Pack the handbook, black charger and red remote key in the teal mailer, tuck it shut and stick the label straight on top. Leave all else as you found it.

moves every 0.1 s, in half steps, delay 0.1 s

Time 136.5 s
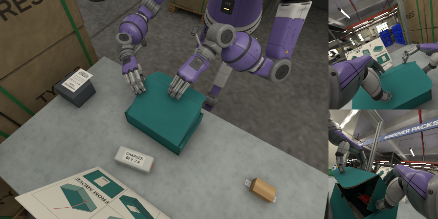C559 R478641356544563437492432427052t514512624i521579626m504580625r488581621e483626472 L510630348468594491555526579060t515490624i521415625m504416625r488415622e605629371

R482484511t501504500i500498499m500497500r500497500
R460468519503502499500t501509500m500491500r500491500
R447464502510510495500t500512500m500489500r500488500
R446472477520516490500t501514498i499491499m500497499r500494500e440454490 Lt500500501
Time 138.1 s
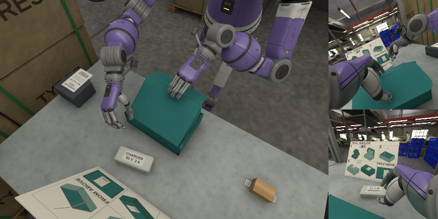C559 R466641319543581459446486417027t515526624i521569625m504568625r488569621e471609433 L510630348468594491555526579061t515492624i521415625m504416625r488415622e605629371

R542560467505504497500
R537560482
R528550498
R519534506
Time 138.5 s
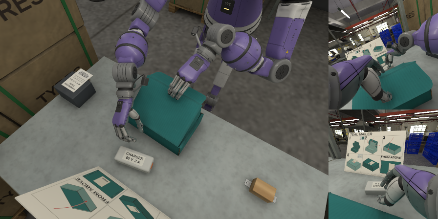C559 R474653311543581461443491418028t515526624i521569625m504568625r488569621e479610424 L510630348468594491555526579061t515491624i521415625m504416625r488415622e605629371

R512520508
Lt500498500
Rt500496501
hold
Rt499494501 Lt500498501
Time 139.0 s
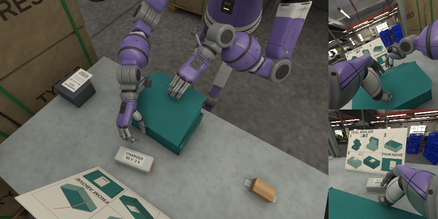C559 R476656312543581461443491418024t515529624i521569625m504568625r488569621e480612425 L510630348468594491555526579061t515491624i521415625m504416625r488415622e605629371

Rt499494501 L497502501495500503500
Rt499493501 L496504501492500506500
Rt499493501 L497508501491500508500t500498500
L497508501491500508500
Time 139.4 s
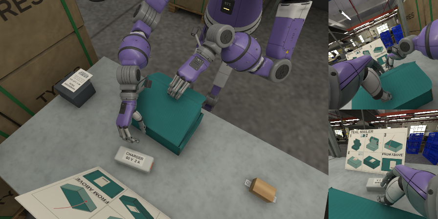C559 R476656312543581461443491418026t515528624i521569625m504568625r488569621e480612425 L510631348467594489555529578060t515491625i521415625m504416625r488415622e606629371

Rt499493500 L496508501489500507500
Rt499493500 L494508498489500507500
Rt499492500 L495510494490500505500
L496512492492500506500t502498500
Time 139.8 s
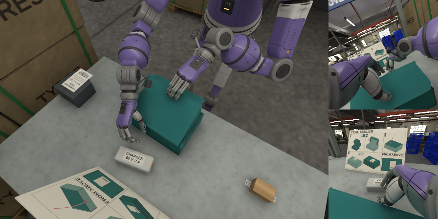C559 R476656312543581461443491418027t515527624i521569625m504568625r488569621e480612425 L509632348462591483553537576060t514491625i521415625m504416625r488415622e609630374

L493516489494500506500
L491522489494500505500
Rt500493501 L490526486497500501500
L490530486
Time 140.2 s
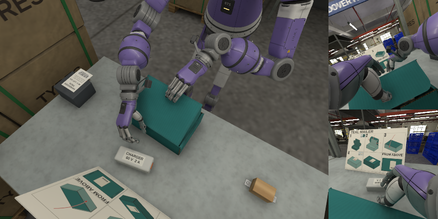C559 R476656312543581461443491418028t515526624i521569625m504568625r488569621e480612425 L508635346459589478552542574060t515491625i521415625m504416625r488415622e611631375

L492532491
L497534497t500501500i500497500m500497500r500497500
Rt499493501 L501532503503500499500t500504500i500494500m500494500r500494500
L503526505505500497500t501504500
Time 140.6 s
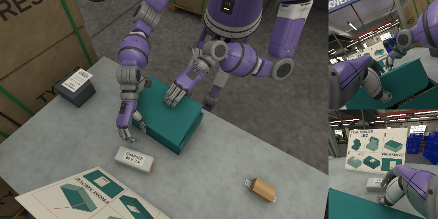C559 R476656312543581461443491418028t515525624i521569625m504568625r488569621e480612425 L507641345460589479552542574062t515493624i521415625m504415625r488415622e611632376

L503516505508500494500t500503500e500498494
L504508508511500493500e495496490
L506508508511500491500e492496491
Rt500496500 L505510510514500490500e492498493
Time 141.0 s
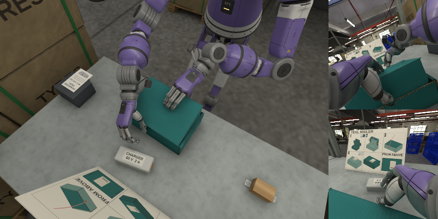C559 R476656312543581461443491418030t515523625i521569625m504568625r488569621e480612425 L507644346462591483554536576073t515497624i521410625m504408625r488408622e611631376

L505510510514500490500m500503500r500501500
Rt500498500 L505510510514500490500t500502500i500498500m500502500r500499500
Rt500499500 L505512510513500492500
Rt500501500 L505516510513500492500
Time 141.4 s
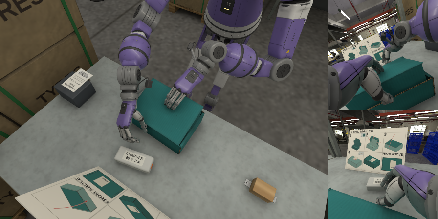C559 R476656312543581461443491418032t515521625i521569625m504568625r488569621e481613425 L509646348468594490555527579075t515498624i521409625m504406625r488408622e610631375

L506524508511500493500m500504500
Rt500502500 L504526508508500494500m500506500
L505526506506500495500
Rt500502499 L503524505m500506501
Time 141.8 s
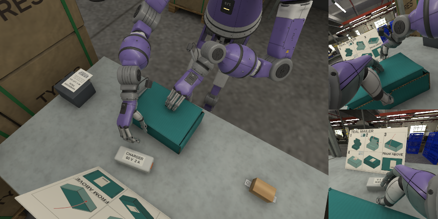C559 R476656312543581461443491418031t515523625i521569625m504568625r488569621e481613425 L509649349472596496556520580078t515499624i521408625m504405625r488406622e609631375

Lm500506501
hold
Rt500501500
hold
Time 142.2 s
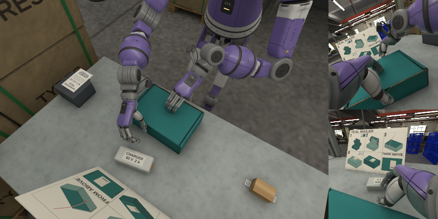C559 R476656312543581461443491418029t515524624i521569625m504568625r488569621e481613425 L510652350473596497557518580076t515499624i521408625m504407625r488407622e610631376

R498496499 L502500501
R492474500 L500480500m499504500
R483448501 L503456497
R476432509499502502500 L513438485498502499500m500499500
R472432523498504508500 L532440472496504499500m500497500e520478462
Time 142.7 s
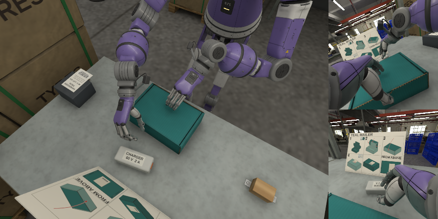C559 R475651312543581461443491418028t515525624i521569625m504568625r488569621e479612426 L510648349473596497557518580074t515499624i521408625m504412626r488407622e609631375

R463444551494506519500 L553452452494506500500m501496500e551470457
R456460579491508529500 L570466436489508501500e577464461
R455474597489510534500 L577476430487508500500e590458468
R456480599489510534500 L577478430489508501500
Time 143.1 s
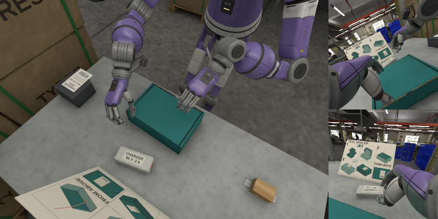C559 R467640322531584456441480422028t515525624i521569625m504568625r488569621e472612437 L520638340473596494560522577076t515499624i521408625m504408626r488407622e618625367

R453484603489510536500 L577478428490508499500
R450488604489510536500e491508615 L577476428488508498500
R450494606487510534500e497504616 L577476428487508500500
R447500607488510532500 L577476428487508500500
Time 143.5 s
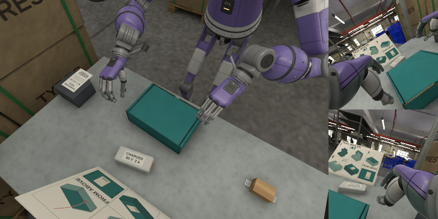C559 R454635345502584446444457430028t515525624i521569625m504568625r488569621e469616460 L538632324473595487565528571076t515499624i521408625m504408626r488407622e636615362

R446506605491508529500 L577478430490508499500
R442512603492508527500 L577476428490506499500
R443518600492508525500 L575478429489506501500
R443520600493508523500 L572480432489508501500
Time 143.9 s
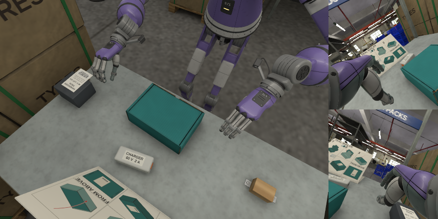C559 R444636363485579441449443436028t515525624i521569625m504568625r488569621e471615482 L552628311472594481568533565076t515499624i521408625m504408626r488407622e652599360

R441520601493508523500 L562482442490506499500
R440522603493508523500 L545486458492504500500
R440524603493508523500 L524494478
R443522600493506521500 L509498492
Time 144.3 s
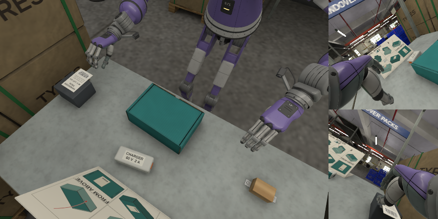C559 R430639386467571438457430443028t515525624i521569625m504568625r488569621e481616498 L565624299471593476571538559076t515499624i521408625m504408626r488407622e661584360

R453520584495506517500
R464514562496506513500
R479508533
hold
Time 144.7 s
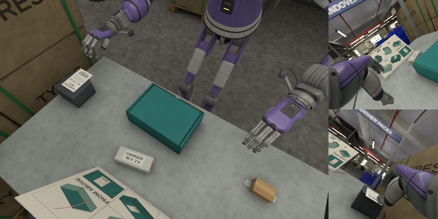C559 R421642401457564436463424447028t515525624i521569625m504568625r488569621e492620504 L565624298471593476571538559076t515499624i521408625m504408626r488407622e662582360

hold
hold
hold
R493518489497500503500t500501500i500499500r500499500
R485536481492498506500t500503500m500499500
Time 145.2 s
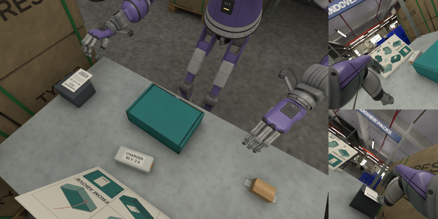C559 R420642402457564437463423447028t515525624i521569625m504568625r488569621e493620504 L565624298471593476571538559076t515499624i521408625m504408626r488407622e662583360

R483546476489498507500t500501500
R481546473489498507500t500502500
R481540473492500506500t500499500
R480534471494500505500
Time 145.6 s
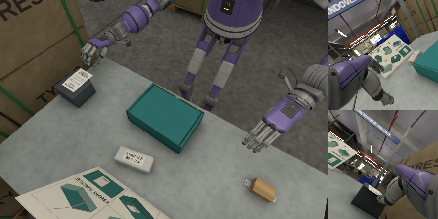C559 R416651396455557432468418452025t515527624i521568625m504567625r488568621e497628493 L565624298471593476571538560076t515499624i521408625m504408626r488407622e662583360

R480522471495500503500
R482512471497500501500
R481506473
R483502476
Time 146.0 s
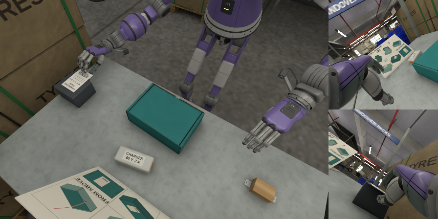C559 R413655390454554430470416455026t515526624i521568625m504567625r488568621e495631482 L565624298471593476571538560076t515499624i521408625m504408626r488407622e662583360

R490500484
hold
R500502500
Rt500502500i500499500m500498500r500498500
Rt500504500i500496500m500496500r500496500
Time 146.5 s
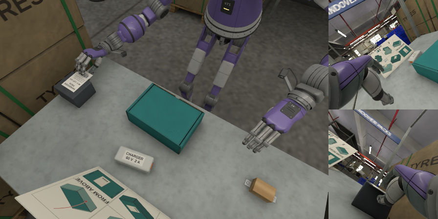C559 R411655388454554430470416455026t515526624i521568625m504567625r488568621e493631478 L565624298471593476571538559076t515499624i521408625m504408626r488407622e662583360

Rm500496500
Rt500504500i500496500m500496500r499496500
Rt500503500i500496500m500496500r499496500
Rt500503500i500496500m500496500r500496500
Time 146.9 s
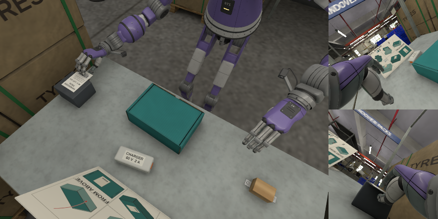C559 R411655388454554430470416455018t515530624i521564625m504563625r488564621e493631478 L565624298471593476571538560076t515499624i521408625m504408626r488407622e662583360

Rt500503500i500496500m500495500r500495500
Rt500504500i500496500m500495500r500495500
Ri500496500m500495500r500495500
Rt499504500i500496500m500495500r500495500
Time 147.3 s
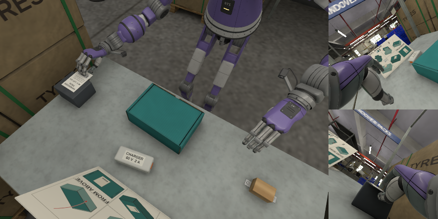C559 R411655388454554430470416455009t516534624i521559625m504557625r487558621e493631478 L565624298471593476571538559076t515499624i521408625m504408626r488407622e662583360

Rt499504500i500496500m501500500r500495500
Rt500504500i500496500m500501499r500496500
Rt500505500
Rt500504499i500498499m500497499
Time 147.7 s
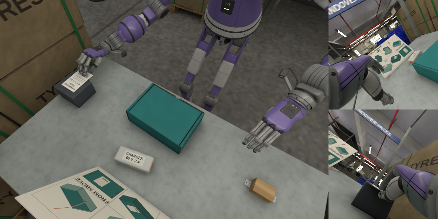C559 R411655388454554430470416455005t515536625i521555626m504557626r487553622e493631478 L565624298471593476571538559076t515499624i521408625m504408626r488407622e662583360

Rt501508497i500496498m500495499
Rt501509496r501497499
Ri499495498
hold
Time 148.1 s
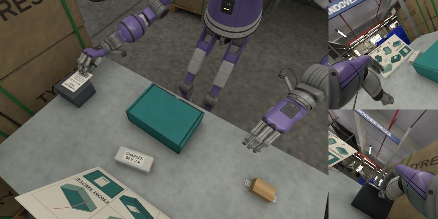C559 R411655388454554430470416455002t515538624i521554625m504555625r487552622e493631478 L565624298471593476571538559076t515499624i521408625m504408626r488407622e662583360

R500502500t500506498
R501492503
R503478505
R505464510r500497499
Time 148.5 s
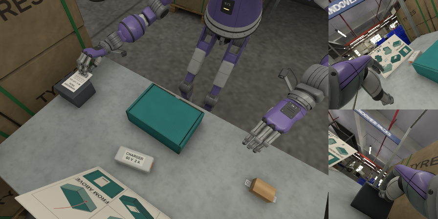C559 R411654388453554430470416455000t515540623i520554625m504554625r488552622e493631479 L565624298471593476571538560076t515499624i521408625m504408626r488407622e662583360

R510458514
R512450516r500499500
R511446518
R511442518t501504499
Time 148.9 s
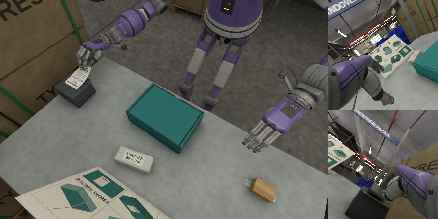C559 R412646390454555430470416455000t515541623i520553625m504553625r488549621e492629486 L565624298471593476571538559076t515499624i521408625m504408626r488407622e662583360

R513438519r500499500
R512432516
R510430516
R505452510
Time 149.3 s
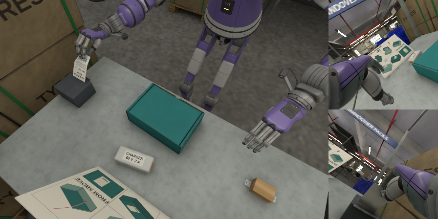C559 R415633394454555430470416455000t515541623i520553625m504553625r488549622e490624496 L565624298471593476571538559076t515499624i521408625m504408626r488407622e662583360

hold
hold
hold
R525476495t500503499m501497499r500499500
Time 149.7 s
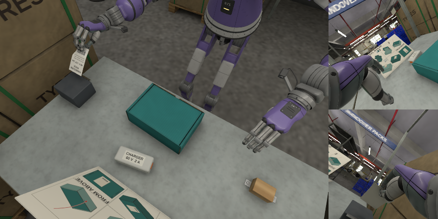C559 R416627395454555430470416455000t515541623i520553625m504553625r488549621e488621499 L565624298471593476571538560076t515499624i521408625m504408626r488407622e662583360

R550452487
R573448468
R585460449499502502500e511512491
R587476435e517528467
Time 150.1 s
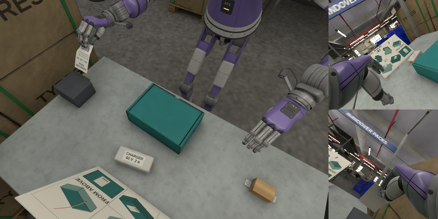C559 R422621393454554430470416455000t515541623i520553625m504552625r488548622e489620502 L565624298471593476571538559076t515499624i521408625m504408626r488407622e662583360

R587482429497502501500e521538452
R588488427498502499500
R585488428
R588488427499502502500
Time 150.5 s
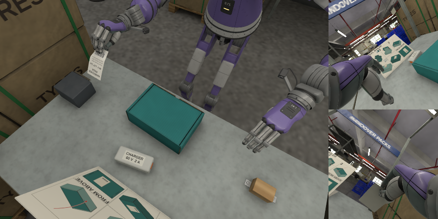C559 R442616379452554431469416456000t515541623i520553625m505552625r488548621e494627493 L565624298471593476571538560076t515499624i521408625m504408626r488407622e662583360

R588490427499502502500t500503499i500497499m500499499
R582492432500502500500t500501500i500499500
R576494438t500499500i500501500m500501500r500501500e549526432
R572498443t500498500i500502500m500501500r500502500e549520438
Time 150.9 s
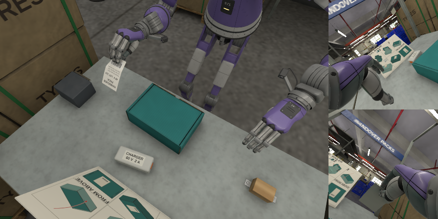C559 R460614364450553432469415457000t515540623i520553625m505552624r488548621e503635477 L565624298471593476571538560076t515499624i521408625m504408626r488407622e662583360

R570498444t500498500i500502500m500502500r500503500e538512445
R570500444t500497500i500503500m500503500r500503500e518506449
R570500444t500493500i500506500m500508500r500507500e503500451
R569502446t500485501i500512501m500513501r500517501e495498450
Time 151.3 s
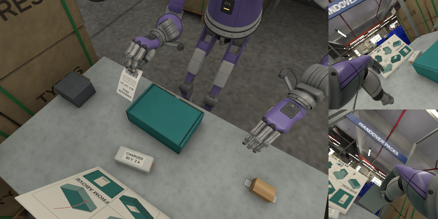C559 R475613353450553432469415457002t515538623i520556625m505554624r488551621e511638465 L565624298471593476571538559076t515499624i521408625m504408626r488407622e662583360

R570500444t500478500i500516501m500515501r500522501e492496447
R569502446500500500500t500472499i500518500m500516500r500522500e490494444
R569500446t500470497i501519500m500518500r500520499e489490442
R561500452t500470496i501519500m500519500r500515500e490488444
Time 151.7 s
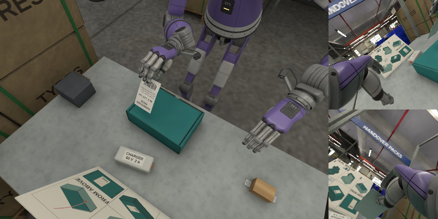C559 R489614341450553432469415457040t515517624i520572626m504571625r488573622e511637455 L565624298471593476571538560076t515499624i521408625m504408626r488407622e662583360

R547500463t502476496i500514500m500516500r500514500e491490455
R528502477e496494474
R511500493t501496499i500503500e497498491
Rt499503501
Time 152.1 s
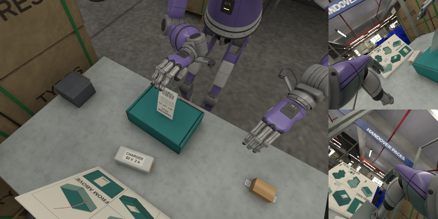C559 R499614334450553432469415457092t517485620i521591625m504591625r488591622e509636445 L565624298471593476571538560076t515499624i521408625m504408626r488407622e662583360

Rt499507502
Rt499509502
Rt499509502
hold
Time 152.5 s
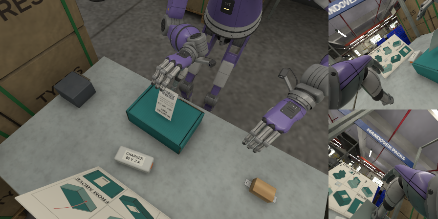C559 R499613334450553432469415457089t516489621i521593626m504592625r488592622e509635445 L565624298471593476571538559076t515499624i521408625m504408626r488407622e662583360

Rt499504501
Rt499502500
hold
Rt499501500
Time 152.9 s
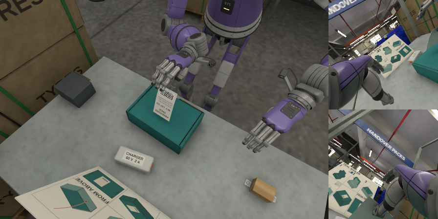C559 R499613334450553432469415457081t515497623i521593626m504592625r488592622e509635445 L565624298471593476571538559076t515499624i521408625m504408626r488407622e662583360

Rt499501500
Rt500502500
hold
Rt500502501
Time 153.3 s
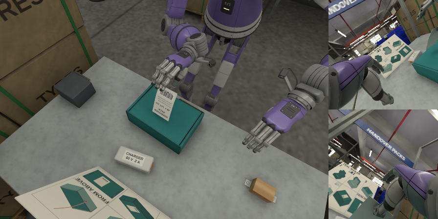C559 R499613334450553432469415457079t514498623i521593626m504592625r488592622e509635445 L565624298471593476571538559076t515499624i521408625m504408626r488407622e662583360

hold
Rt501502501
hold
hold
